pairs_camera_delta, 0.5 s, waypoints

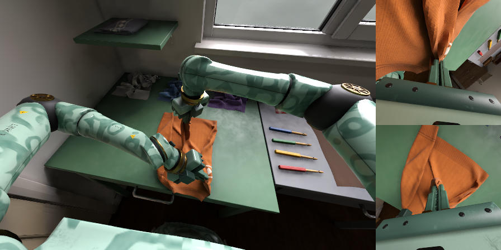R -4 -23 502, -13 50 86, 80 -46 39, 3. L 54 178 452, 65 53 55, 75 -59 -31, 2. Base. Head 8 52. Camera 1268, 0 -61 -79

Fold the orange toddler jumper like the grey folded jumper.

R: position x=+33 y=+8 z=+36 rotation rx=-0.5 ry=-3.3 rz=-15.2 grip=+3 | L: position x=+0 y=+0 z=+0 rotation rx=+0.0 ry=+0.0 rz=-0.1 grip=-2 | base forward=+0 left=+0 turn_left=+0.0 | head pan=+0.0 tilt=-0.1
